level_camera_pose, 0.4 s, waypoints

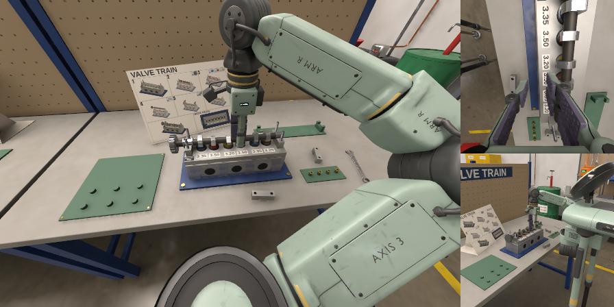R 26 271 339, 0 100 1, -7 -1 100, 30. Base. Head -7 45. Camera 459, 0 70 71, 100 0 0
R506568335500600501493499600030 B500500500 E500500

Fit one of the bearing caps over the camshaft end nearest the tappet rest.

R526598315500600500502500600030
